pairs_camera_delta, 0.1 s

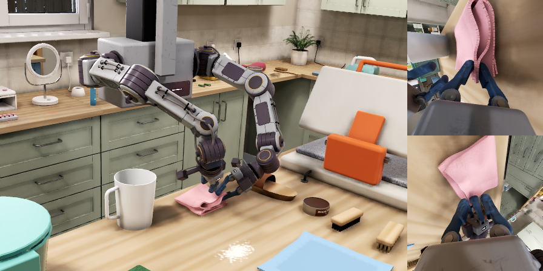R 16 144 1428, -3 59 81, -59 -66 46, 20. L 53 182 1490, -82 57 -1, 54 77 33, 4. Base. Camera 671, 6 -95 -31

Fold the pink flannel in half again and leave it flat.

R: position x=-10 y=-40 z=-11 rotation rx=-8.8 ry=+3.8 rz=-6.9 grip=+40 | L: position x=+1 y=+4 z=+1 rotation rx=+6.8 ry=-6.2 rz=+4.1 grip=-4 | base forward=+0 left=+0 turn_left=+0.0
